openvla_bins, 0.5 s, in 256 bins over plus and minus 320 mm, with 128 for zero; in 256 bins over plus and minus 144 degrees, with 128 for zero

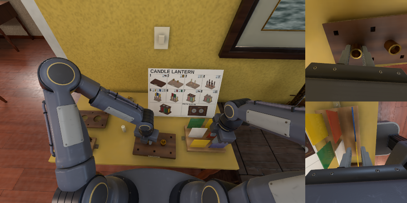R 280 166 602, 0 63 78, -5 78 -63, 22. L -29 212 705, 0 62 78, 96 23 -18, 27. Base. Camera 1528, 0 -62 -78

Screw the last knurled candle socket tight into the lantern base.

128 128 128 128 128 128 52 128 128 128 128 139 142 98 128 128 128
